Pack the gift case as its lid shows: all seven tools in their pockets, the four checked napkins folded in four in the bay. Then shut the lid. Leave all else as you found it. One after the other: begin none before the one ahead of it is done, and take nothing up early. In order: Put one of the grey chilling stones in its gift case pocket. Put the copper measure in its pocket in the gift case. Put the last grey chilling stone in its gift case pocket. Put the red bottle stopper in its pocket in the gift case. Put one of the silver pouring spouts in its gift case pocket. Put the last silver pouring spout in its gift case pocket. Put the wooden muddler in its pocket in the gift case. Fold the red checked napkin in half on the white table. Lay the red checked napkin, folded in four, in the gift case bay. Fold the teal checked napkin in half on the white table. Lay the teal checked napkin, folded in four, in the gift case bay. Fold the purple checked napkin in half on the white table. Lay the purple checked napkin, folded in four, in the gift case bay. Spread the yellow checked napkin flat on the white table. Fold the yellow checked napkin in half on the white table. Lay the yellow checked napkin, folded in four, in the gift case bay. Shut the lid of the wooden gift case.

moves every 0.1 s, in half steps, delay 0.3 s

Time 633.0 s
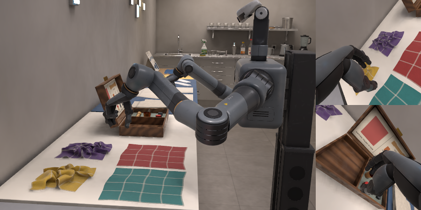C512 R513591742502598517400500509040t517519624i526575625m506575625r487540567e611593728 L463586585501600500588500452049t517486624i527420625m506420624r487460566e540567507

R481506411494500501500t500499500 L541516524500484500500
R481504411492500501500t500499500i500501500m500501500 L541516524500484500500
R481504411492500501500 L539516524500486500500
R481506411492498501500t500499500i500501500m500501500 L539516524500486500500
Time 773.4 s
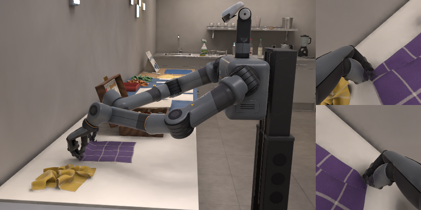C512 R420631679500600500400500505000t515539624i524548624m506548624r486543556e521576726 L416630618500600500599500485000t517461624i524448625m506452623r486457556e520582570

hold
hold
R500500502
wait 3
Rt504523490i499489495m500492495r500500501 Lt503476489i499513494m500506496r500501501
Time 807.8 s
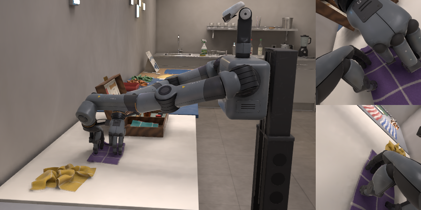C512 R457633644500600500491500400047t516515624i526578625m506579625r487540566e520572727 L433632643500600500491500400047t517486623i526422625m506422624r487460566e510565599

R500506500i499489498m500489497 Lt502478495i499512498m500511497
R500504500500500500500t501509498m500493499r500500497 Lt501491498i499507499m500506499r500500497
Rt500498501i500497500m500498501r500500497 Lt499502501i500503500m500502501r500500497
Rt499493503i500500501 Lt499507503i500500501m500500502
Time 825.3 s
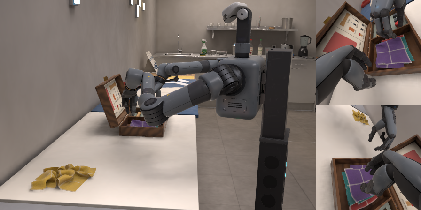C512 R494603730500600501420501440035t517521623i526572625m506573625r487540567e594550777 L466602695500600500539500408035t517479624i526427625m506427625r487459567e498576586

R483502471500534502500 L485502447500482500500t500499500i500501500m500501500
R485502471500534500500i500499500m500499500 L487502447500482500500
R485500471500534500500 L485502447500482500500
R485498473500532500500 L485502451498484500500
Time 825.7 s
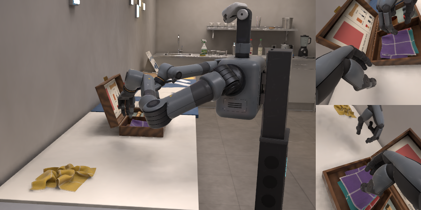C512 R491603725500600500409500458034t517522623i526572625m506573625r487540567e592552776 L463602684500600500549500413035t517479624i526427625m506427625r487459567e500576579

R486500477498528500500 L488500457498486498500
R490502483500522500500 L491500467500488498500
R493502489500514500500 L494500476500492500500
R497500494500508502500 L497500488
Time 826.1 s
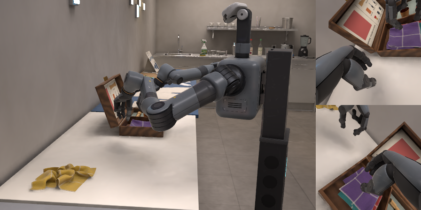C512 R487603719500600500402500482033t517522623i526572624m506572625r487540567e586557774 L460602673499600500560500420033t517478624i526428625m506428625r487459567e504575570

R500500498
R500500500500500500500
hold
hold
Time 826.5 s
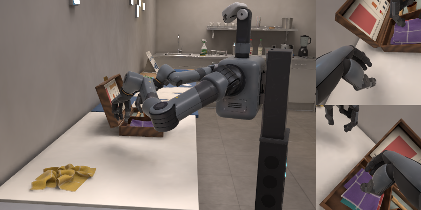C512 R485603716500600500400500494033t517522623i526571624m506572625r487540567e582560773 L458602668500600500565500424033t517478624i526428625m506428625r487459567e506575566

B500500501
B500500508
B500500521
R500500498 L500500498 B500500537
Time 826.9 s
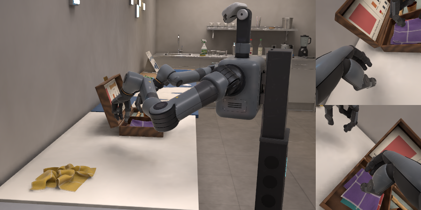C512 R485604716500600500400500494033t517522623i526571624m506572625r487540567e582560773 L458602668500600500565500424033t517478624i526428625m506428625r487459567e506575566

B500500550
L499500494 B500500561
R500498496 L499500494 B500500568
L500500498500498500500 B500500573
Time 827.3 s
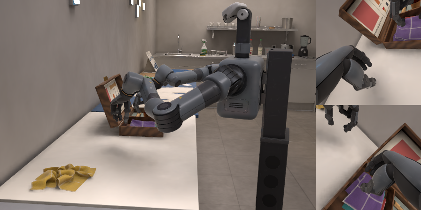C512 R481604708500600500401500487033t517522623i526571624m506572625r487540567e570560770 L457602657500600500570500428033t517478624i526428625m506428625r487459567e514575557

B500500574
R500500500 L502498500 B500500573
B500500569
B500500562
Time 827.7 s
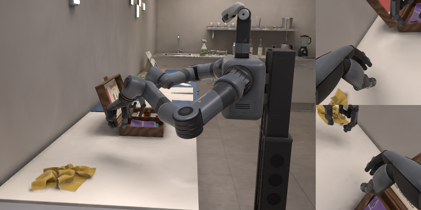C512 R471603681500600500406500467033t517522623i526571624m506572625r487540567e544560760 L458603627500600500583500445033t517478624i526428625m506428625r487459567e534575541

L500500502 B500500551
B500500538
R500500504 B500500524
L498500504
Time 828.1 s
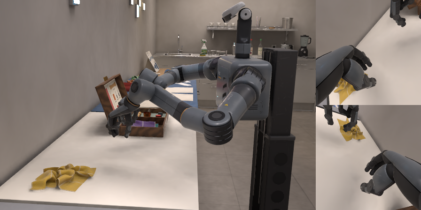C512 R466603654500600500414500449033t517522623i526571624m506572625r487540567e524560747 L464602598500600500593500462033t517478624i526428625m506428625r487459567e555575530

R501500506 L498500504500502500500
R500500504
L500498502
hold
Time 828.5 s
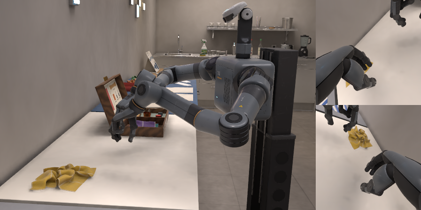C512 R466603646500600500417500444033t517522623i526571624m506572625r487540567e520560744 L467603590500600500595500468033t517478624i526428625m506428625r487459567e560575528

hold
hold
hold
hold
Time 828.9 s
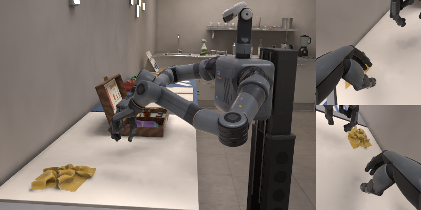C512 R466603647500600500417500444033t517522623i526571624m506572625r487540567e520560744 L467602591500600500594500467033t517478624i526428625m506428625r487459567e560575528

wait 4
R490504483500502500500 L489504487
R480508464500504500500 L473510470500498500500
R470514443500508500500 L457514454500496500500
R463518431500510500500 L448518445500496500500
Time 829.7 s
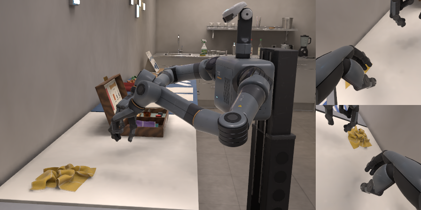C512 R466603647500600500417500444033t517522623i526571624m506572625r487540567e520560744 L467602591500600500594500467033t517478624i526428625m506428625r487459567e560575528

R461520425500510500500 L446520441500496500500
R461520425500510502500 L446520441500496502500
R461518425500510502500 L446518441500496502500
R461518425500510502500 L446518443500496500500
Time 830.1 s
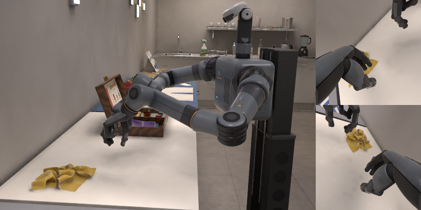C512 R459607634501600500414500449033t517522623i526571624m506572625r487540567e511566729 L458606581501600500595499469033t517478624i526428625m506428625r487459567e558574529

R461518425500512502500e478502416 L446518441500494500500
R459518426500512502500 L446520441500494502500
R459518426498510500500 L446518441498496502500
R461518427498510500500 L448518443498496502500
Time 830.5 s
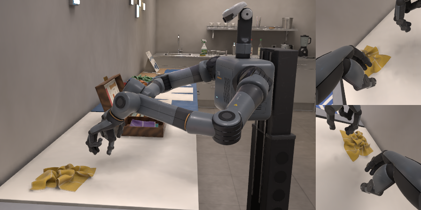C512 R450611618500600500410501456033t517522623i526571624m506572625r487540567e505568710 L446610568501600500596499472033t517478624i526428625m506428625r487459567e553574531

R463516431498510502500 L451518447
R468516439500508502500 L455516452500496502500
R475512454500506502500 L466510463
R481508468498504502500 L477508474498496500500
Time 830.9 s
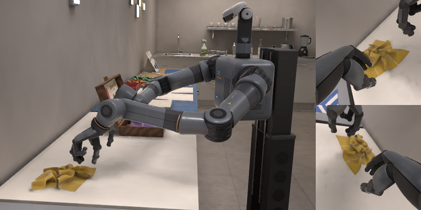C512 R443615604501600500407501463033t517522623i526571624m506572625r487540567e504568695 L436613557500600500597500475033t517478624i526428625m506428625r487459567e548573535

R490504485 L489504487498498500500
R498500496
R500498502500502502500
hold
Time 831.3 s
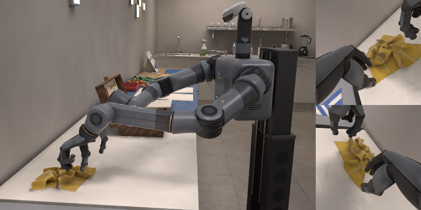C512 R437618593501600500406501467033t517522623i526571624m506572625r487540567e505567680 L429617548501600500597500477033t517478624i526428625m506428625r487459567e542571540

R500500498500500500500
hold
hold
hold
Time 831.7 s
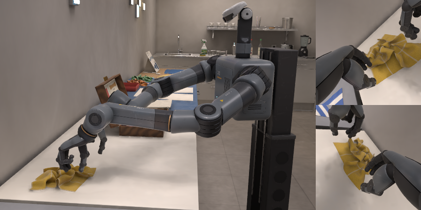C512 R437617593500600500405500468033t517522623i526571624m506572625r487540567e505567679 L428616548500600500597500477033t517478624i526428625m506428625r487459567e541571540

hold
R500500502
L500498502
hold
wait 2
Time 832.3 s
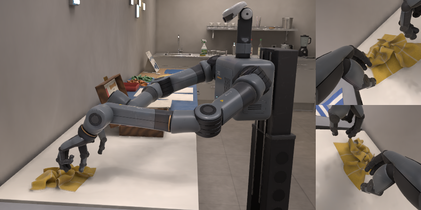C512 R437618593500600500405500468033t517522623i526571624m506572625r487540567e505567679 L428617548500600500597500477033t517478624i526428625m506428625r487459567e541571540

R498506500500502500500 L498508500
R494514501 L494516501
R488522499500504500500 L490524501500502500500
R484528498500506500500 L486528501
R484530498500506500500 L486530501
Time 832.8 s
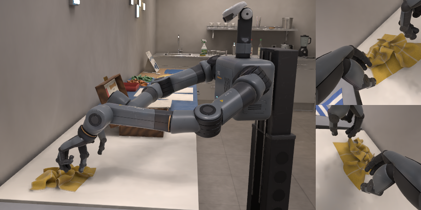C512 R436618593500600500405500469033t517522623i526571624m506572625r487540567e506567679 L428617548500600500597500477033t517478624i526428625m506428625r487459567e541571540

R486530497500506500500 L488530503
R490530499 L490532501
R492530499500504502500 L492532501500502500500
R494530501 L496530500
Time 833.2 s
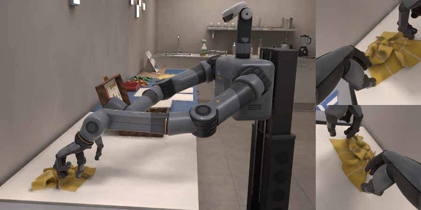C512 R433625593501600500404501473033t517522623i526571624m506572625r487540567e508569674 L425624549500600500597500476033t517478624i526428625m506428625r487459567e537572545

R498528500 L498526500
R500522500 L500522500
R500514500 L500514500
R500508500 L500506500
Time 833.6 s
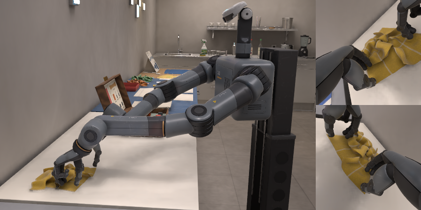C512 R431632592500600500403500474033t517522623i526571624m506572625r487540567e510571670 L424631549501600500597499475033t517478624i526428625m506428625r487459567e535574549

hold
L500506500
hold
Ri500501500
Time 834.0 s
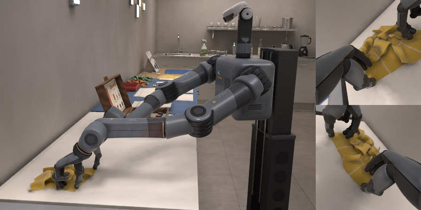C512 R431633592499600500403500474033t517522623i526571624m506572624r487540567e511572669 L424632549500600500597500475033t517478624i526429625m506429625r487459567e535574550

Rt500502500i500498500m500498500 Lt500497500i500503500m500503500
Rt500504500i500496500m500495500 Lt500495500i500505500m500505500
Lm500505500
Rt500504500i500496500m500495500 Lt500495500i500505500m500505500
Rt500504500i500496500m500496500 Lt500496500i500505500m500505500
Rt500504500i500496500m500496500 Lt500496500i500505500m500505500
Rt500504500i500495500m500496500 Lt500495500i499506500m500505500
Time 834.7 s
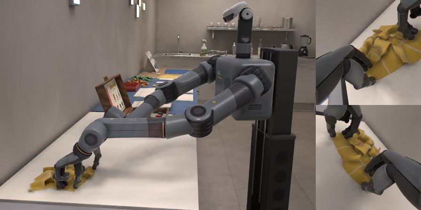C512 R431633592499600500403500474026t517525623i525568624m506567624r487540567e511572669 L424632549500600500597500475024t517474624i525433625m506433625r487459567e535574550

Rt500504500i500495500m500496500 Lt500495500i499506500m500505500
Rt500504500i500495500m500496500 Lt500494500i499506500m500505500
Rt500504500i500495500m500496500 Lt500495500i499507500m500505500
Rt500504500i500495500m500496501 Lt500495500i499507500m500505500
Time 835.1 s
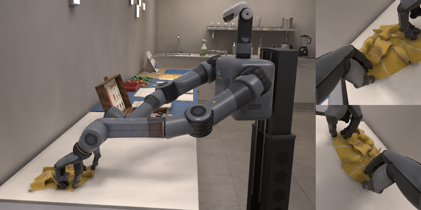C512 R431633592500600500403500474015t516530623i525562625m506561624r487540567e511572669 L424632549500600500597500475013t517469624i525439625m506440625r487459567e535574550

Rt500504500i500495500m500496501 Lt500494500i499507500m500505500
Rt500504500i499494500m500496500 Lt500494500i499507499m500505500
Rt500505500i499494500m500495500 Lt500494500m500505500
Rt500505500i499494499m500495500 Lt500494500i500504499m500505500
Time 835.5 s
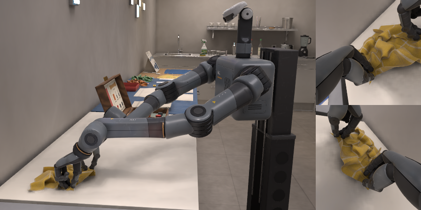C512 R431633592499600500403499474005t517535624i524557625m506555624r487540567e511572669 L424632549500600500597500475000t517463624i524447626m506447625r487459567e535574550

Rt500506500i499493499m500495500 Lt500494499i500502499m500501499
Rt501504499i500497499m500498499 Lt502487495i499508497m500505497r500500499
Rt502514495i499491497m500494496r500500499 Lt503476490i499513495m500510494r500500497
Rt503525491i499486495m500489494r500500497 Lt504470486i499515493m500514492
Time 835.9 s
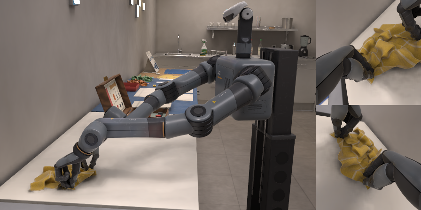C512 R431633592499600500403499474000t516536624i524553625m506552625r487540567e511572669 L424632549500600500597500475000t516460625i524449625m506451625r487459567e535574550

Rt504530487i499483493m500486493 Lm500512493r500500497
Rr500500497 Lt505471487r500500497
Rr500500497 Lm500511494r500500497
Rr500500497 Lr500500497
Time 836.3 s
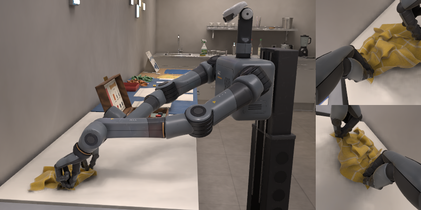C512 R431633592499600500403499474000t516538624i524551625m506551625r487540565e511572669 L424632549500600500597500475000t515458624i524452624m506453623r487459564e535574550

Rr500500497 Lr500500497
Rr500500497
L500504498r500499497
R500498500r500501498 L500496498
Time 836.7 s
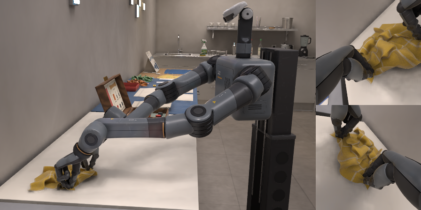C512 R431633592499600500403499474000t515538624i524550625m506551625r487540561e511572669 L424632549500600500597500475000t515457624i524451625m506453624r487459560e535574550

R500488502r500501498e491490511 L500488500
R498474504 L500474500500498500500r500499499
R499464508r500501499 L504464500
R503460512500504500500 L508460501500496500500
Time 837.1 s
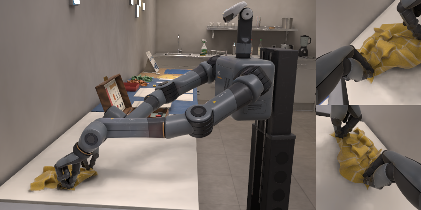C512 R431632592500600500403500474000t515539624i524550625m506550625r487541558e510571670 L424631549500600500597500475000t515457624i524451625m506453624r487458557e535574549

R502462518500506500500r500501499 L512464499500494500500r500499500
R502466520500506500500 L512466499500492500500e517490472
R500468520500504498500 L512466499500492500500t501500500i500501500m500497501
R500470518500504498500 L510466501500492500500i500498500m500496501r500502504
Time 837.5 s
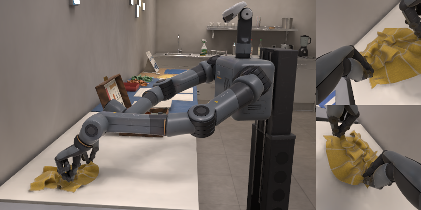C512 R432625594500600500403500476000t515539624i524550625m506550625r487542557e508569674 L425624549500600500598500478000t515457624i524451625m506453624r486458556e537573546

R502470516500504500500 L510472501500494500500m500497500r500502506
R503478514500504500500 L508478499500496500500r500502507
R501486510 L506484499500496500500t501497498i500502499r500501505
R500494504 L504492500t501498499
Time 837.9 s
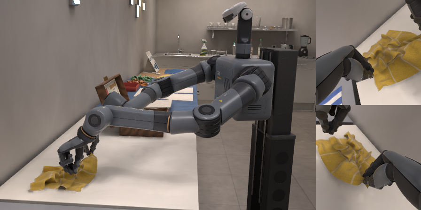C512 R431619598500600500402500480000t515539624i524550625m506550625r486543556e506568679 L427617548500600500599500484000t516459624i524448625m506450625r487458559e540571541

L502498500t501497499m500501500
R500498500 Lt501495499i500503499
Lt501495499r500500499
Lt501496499i500502499
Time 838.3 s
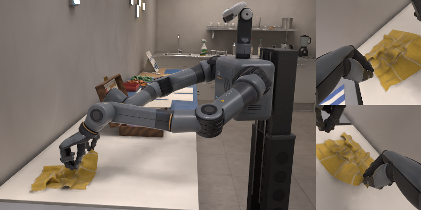C512 R432616600500600500402500481000t515539624i524550625m506550625r486543556e505567682 L428615548500600499599500486000t516459624i524448625m506449624r487460565e542571539

Lt501497499
Lt500498499i500501500
Li500502500r500500501
hold
Li500502499
hold
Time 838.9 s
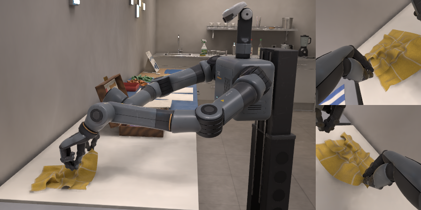C512 R432616600500600500402500481000t515539624i524550625m506550625r486543556e505567681 L428615548500600499599500486000t516458624i524447625m506450625r487460564e542571539

hold
Lt501496499r500500499
hold
hold
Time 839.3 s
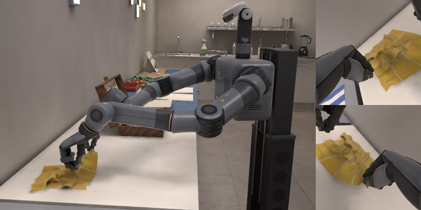C512 R432616600500600500402500481000t515539624i524550625m506550625r486543556e505567681 L428615548500600499599500486000t516458624i524448625m506450624r487460564e542571539

hold
Lt500497499
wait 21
L500500500500502500500
L502502502500506500500
L502504502502508500500t501499499i500500499m500498500
L502504502500510500500t500501500i500499500m500497500r500500502
L502504504500510500500t500508500i501492500m500492500r500500503
L502504504500512500500t500504500i500497500m500496500
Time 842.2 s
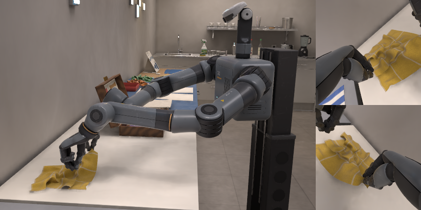C512 R432616600500600500402500481000t515539624i524550625m506550625r486543556e505567681 L429615548500600500598500482000t516458623i524447625m506450624r487460564e542571539

L502504504500512500500t500507500i501494500m500493500
L502502504500510500500t500503500i500498500m500497500
L502504502500510500500t501505500i500496500m500495500
L502504502500512500500t501502500
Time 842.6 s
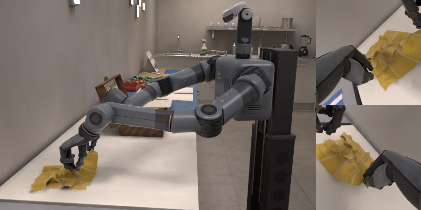C512 R432616600500600500402500481000t515539624i524550625m506550625r486543556e505567681 L429616549500600500597500475004t516463623i524443625m506444624r487460567e542571539

L502504502500512500500t500503500i500496500m500496500
L502504504500510500500
L502504504500510500500t500504500i500497500m500497500
L502502504500510500500i500498500
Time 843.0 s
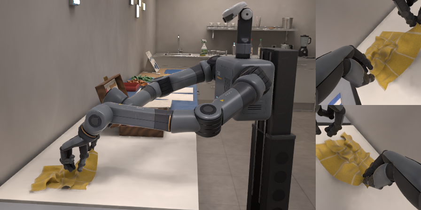C512 R432616600500600500402500481000t515539624i524550625m506550625r486543556e505567681 L429617550500600500594500466013t517468623i525438625m506438624r487460567e541571540

L502502504500512500500t500503500i500497500m500497500
L502504504500512500500t500503500
L502504502500510500500t500503500i500497500m500497500
L502504502500510500500t500503500m500497500
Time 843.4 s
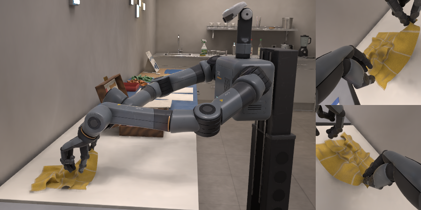C512 R432616600500600500402500481000t515539624i524550625m506550625r486543556e505567681 L430618550500600500591500460019t517471623i525435625m506435624r487460567e541571540

L502504504500512500500i500498500
L504504504500512500500t500503500i500497500m500498500
L504504502500510500500m500498500
L502504502500510500500t500503500i500497500m500498500
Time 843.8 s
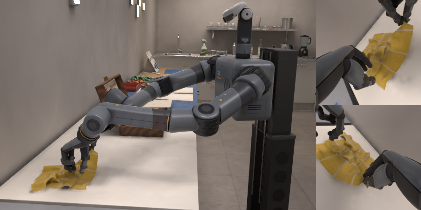C512 R432616600500600500402500481000t515539624i524550625m506550625r486543556e505567681 L430619551500600500588500452026t517474623i525432625m506432624r487460567e540570541

L502504502500510500500t500503500m500497500
L502504504500512500500i500498500m500497500
L502504504500512500500t500503500i500498500m500497500
L502504504500510500500i500497500
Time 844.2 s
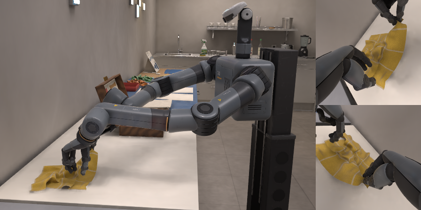C512 R432616600500600500402500481000t515539624i524550625m506550625r486543556e505567681 L431620551500600500583500445032t517477623i526429625m506429624r487460567e539570542

L502504504500510500500t500503500i500497500m500498500
L502504502500510500500m500498500
L502504502500512500500t500503500i500498500m500497500
L502506504500512500500
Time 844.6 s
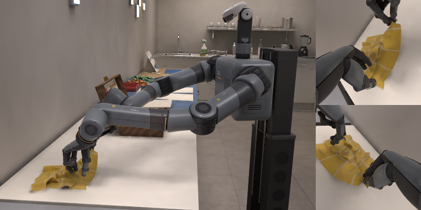C512 R432616600500600500402500481000t515539624i524550625m506550625r486543556e505567681 L431621552500600500579500438038t517480623i526426625m506426624r487460567e537570544

L502510504500510500500
L502514504500510500500
L500516504500512500500
L500518504500512500500
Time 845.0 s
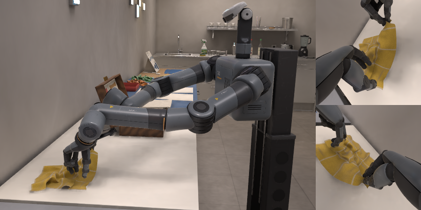C512 R432616600500600500402500481000t515539624i524550625m506550625r486543556e505567681 L432622553500600500573500432043t516483623i526424625m506423624r487460567e536569545

L500520502500508500500
L500524502500506500500
L500526502500504500500
L502524500
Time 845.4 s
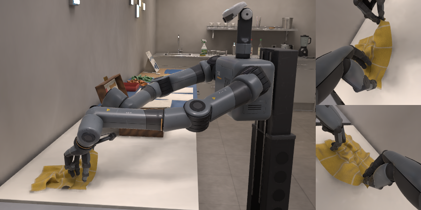C512 R432616600500600500402500481000t515539624i524550625m506550625r486543556e505567681 L432627554500600500567500425043t516483623i526424625m506423624r487460567e532569550

L502520500
L500514500
L500508500
hold
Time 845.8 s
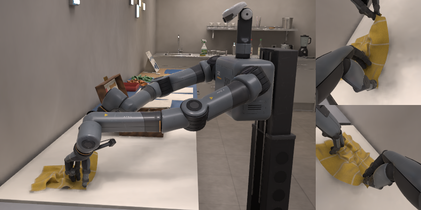C512 R432616600500600500402500481000t515539624i524550625m506550625r486543556e505567681 L432631554500600500565500424043t516483623i526424625m506423624r487460567e531569552

hold
Lt500497500i500503500m500502500
Lt500494500i500505500m500504500
hold
Li500505500m500504500
